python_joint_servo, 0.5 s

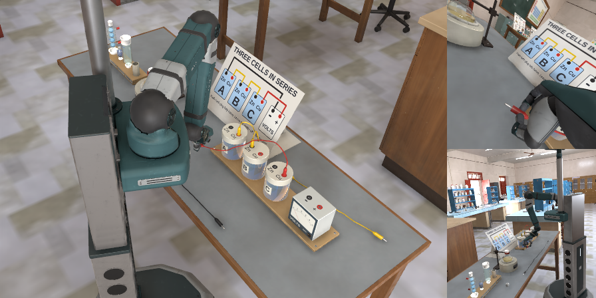R joints -57 71 126 -57 14, 258 342 37, -8 14 -99, 70 71 4, 0, tips 17 35 106, 19 56 107, 6 44 63. Torso joints 827. Base. Camera -8 -966 1293, 19 70 -69, 97 -22 5
arm.servo_j([-0.989, 1.242, 2.196, -1.001, 0.247])
arm.gripper.move(0.000)
arm.move_thumb(0.017, 0.035, 0.106)
arm.move_index(0.019, 0.056, 0.107)
arm.move_middle(0.006, 0.044, 0.063)
torso.move(0.827)
base.move(0.000, 0.000, 0.000)

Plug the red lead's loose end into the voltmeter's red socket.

arm.servo_j([-0.850, 1.117, 2.300, -0.705, -0.013])
arm.move_thumb(0.019, 0.048, 0.099)
arm.move_index(0.021, 0.044, 0.100)
arm.move_middle(0.006, 0.045, 0.063)
